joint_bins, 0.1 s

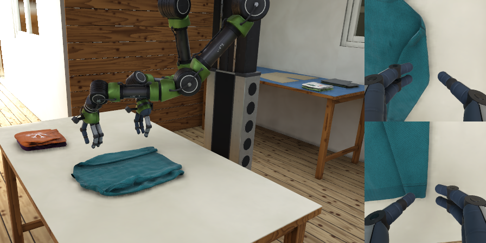R joints -3 -23 123 39 -90 105, 323 -138 92, 0 0 -100, -15 -99 0, 34, tips 0 -26 146, 12 25 147, -12 25 147. L joints -34 32 57 32 -65 123, 570 -166 90, 0 1 -100, 13 -99 -1, 42, tips 0 30 145, 12 -29 146, -12 -29 146. Torso joints 711. Base. Camera 1194 1069 609, -65 -70 -30, -74 67 3

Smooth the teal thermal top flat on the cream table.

128 128 127 128 129 127 69 128 128 128 128 128 128 128 128 128 128 128 126 129 130 127 87 128 128 128 128 128 128 128 128 128 128 128 128 128
